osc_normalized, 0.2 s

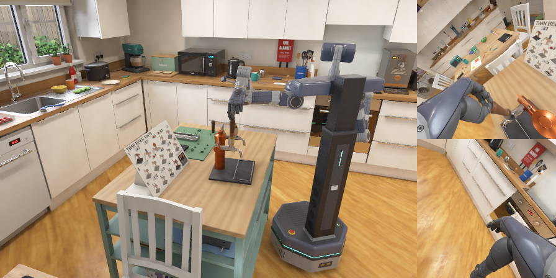R 330 -408 110, 0 0 -100, 100 0 0, 96, tips 15 -12 123, 21 106 124, 4 106 125, -13 107 122, -28 104 102. L -136 658 370, 0 3 -100, 83 -56 -2, 0, tips 16 -46 121, 23 -57 125, 6 -53 123, -10 -40 61, -21 -39 55. Base. Camera -1458 1060 877, 89 -18 -42, -21 -98 0

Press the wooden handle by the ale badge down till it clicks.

[0.000, 0.000, 0.000, 0.000, 0.000, 0.000, -1.00, 0.000, 0.000, 0.000, 0.000, 0.000, 0.000, 0.000, 0.000, 0.000, 0.000, 0.000, 0.000, 0.000, 0.000, 0.000, 0.000, 0.003, 0.000, 0.000, 0.000, 0.000, 1.00, -0.003, 0.004, 0.004, 0.006, -0.004, 0.000, -0.001, -0.007, -0.001, 0.000, 0.000, 0.000, -0.005, -0.004, -0.008, 0.000, 0.000, 0.000]
